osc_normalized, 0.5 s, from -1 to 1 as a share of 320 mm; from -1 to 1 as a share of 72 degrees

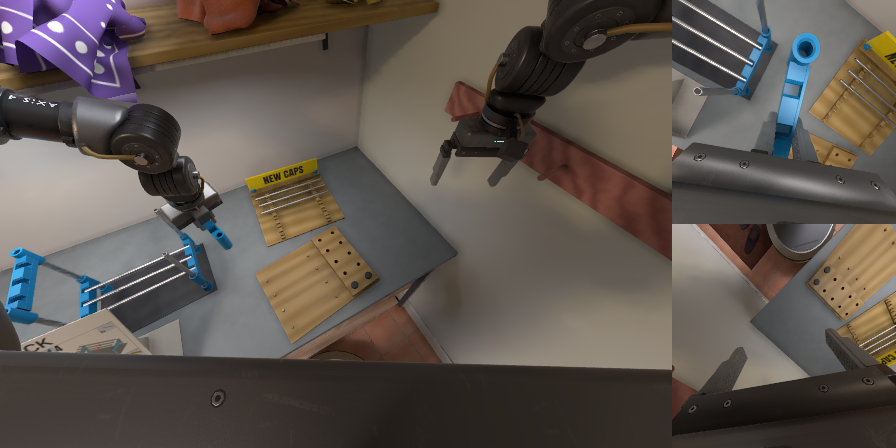R 496 -254 440, 0 0 -100, 0 100 0, 110. L 486 355 276, 17 19 -97, 75 -66 0, 21. Base. Head 1 54. Camera 144 2 774, 57 1 -82, 2 -100 0

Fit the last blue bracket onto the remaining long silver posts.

[0.000, 0.001, 0.000, 0.000, 0.000, 0.000, -1.00, -0.007, 0.128, 0.139, 0.005, -0.003, -0.202, 0.99, 0.000, 0.000, 0.000, 0.000, 0.000]
